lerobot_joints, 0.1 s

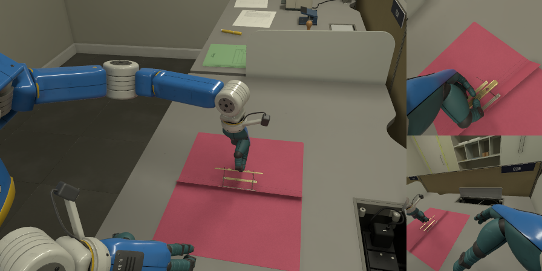R joints 32 64 -11 127 -103 68 -100, 513 -138 986, -4 75 -66, 98 -10 -17, 96, tips 15 -12 123, 21 106 124, 4 106 125. L joints 62 51 -53 67 72 -89 105, 671 272 795, -6 -54 -84, -18 -82 54, 3, tips 18 -33 107, 18 -58 108, 7 -44 68. Torso joints 489. Camera 629 -550 1480, -6 82 -56, 100 4 -4
{"right_j1.pos": 31.7, "right_j2.pos": 64.5, "right_j3.pos": -11.2, "right_j4.pos": 127.0, "right_j5.pos": -103.5, "right_j6.pos": 68.0, "right_j7.pos": -99.6, "right_grip.pos": 100, "right_thumb_x.pos": 15.0, "right_thumb_y.pos": -12.0, "right_thumb_z.pos": 123.1, "right_index_x.pos": 21.2, "right_index_y.pos": 105.6, "right_index_z.pos": 124.3, "right_middle_x.pos": 4.0, "right_middle_y.pos": 106.3, "right_middle_z.pos": 125.3, "left_j1.pos": 62.0, "left_j2.pos": 50.8, "left_j3.pos": -53.2, "left_j4.pos": 67.4, "left_j5.pos": 71.7, "left_j6.pos": -89.4, "left_j7.pos": 105.1, "left_grip.pos": 3, "left_thumb_x.pos": 17.8, "left_thumb_y.pos": -33.0, "left_thumb_z.pos": 106.7, "left_index_x.pos": 18.2, "left_index_y.pos": -58.3, "left_index_z.pos": 108.5, "left_middle_x.pos": 6.7, "left_middle_y.pos": -43.7, "left_middle_z.pos": 67.6, "t1.pos": 489.4}

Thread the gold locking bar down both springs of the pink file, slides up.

{"right_j1.pos": 31.6, "right_j2.pos": 64.5, "right_j3.pos": -11.2, "right_j4.pos": 127.0, "right_j5.pos": -103.4, "right_j6.pos": 67.9, "right_j7.pos": -99.6, "right_grip.pos": 100, "right_thumb_x.pos": 15.0, "right_thumb_y.pos": -12.0, "right_thumb_z.pos": 123.1, "right_index_x.pos": 21.2, "right_index_y.pos": 105.6, "right_index_z.pos": 124.3, "right_middle_x.pos": 4.0, "right_middle_y.pos": 106.3, "right_middle_z.pos": 125.3, "left_j1.pos": 61.8, "left_j2.pos": 49.9, "left_j3.pos": -54.8, "left_j4.pos": 69.3, "left_j5.pos": 68.8, "left_j6.pos": -89.1, "left_j7.pos": 108.0, "left_grip.pos": 0, "left_thumb_x.pos": 17.7, "left_thumb_y.pos": -35.5, "left_thumb_z.pos": 105.1, "left_index_x.pos": 18.6, "left_index_y.pos": -55.2, "left_index_z.pos": 106.9, "left_middle_x.pos": 6.7, "left_middle_y.pos": -43.8, "left_middle_z.pos": 67.0, "t1.pos": 489.4}
